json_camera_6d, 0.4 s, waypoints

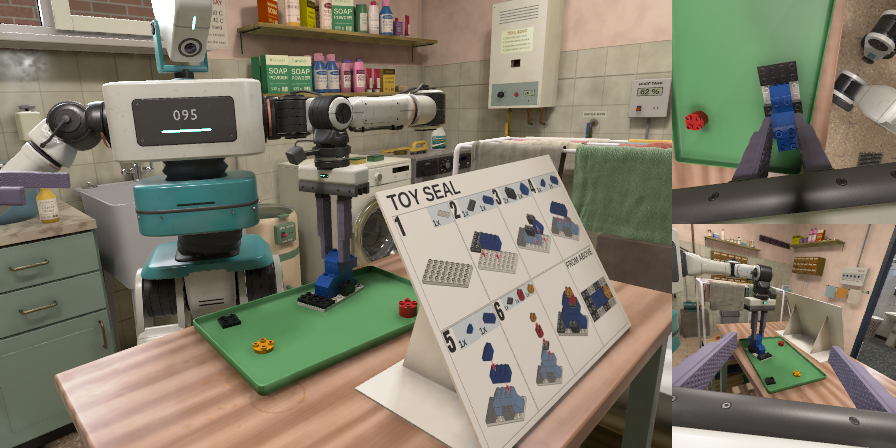R -439 -54 675, 99 0 13, 13 24 -96, 128. L -1 56 864, 3 97 25, -79 -13 59, 30. Base. Camera 358, -4 -97 -25
{"right": {"position": [-0.439, -0.054, 0.675], "rotation": [0.031, -0.970, -0.242, 0.127, 0.244, -0.961], "gripper": 0.128}, "left": {"position": [-0.001, 0.056, 0.864], "rotation": [-0.606, 0.222, -0.764, -0.794, -0.128, 0.594], "gripper": 0.030}, "base": [0.000, 0.000, 0.000]}

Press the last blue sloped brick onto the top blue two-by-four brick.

{"right": {"position": [-0.439, -0.055, 0.675], "rotation": [0.031, -0.970, -0.242, 0.127, 0.244, -0.961], "gripper": 0.128}, "left": {"position": [-0.001, 0.055, 0.863], "rotation": [-0.606, 0.221, -0.764, -0.795, -0.127, 0.594], "gripper": 0.041}, "base": [0.000, 0.000, 0.000]}
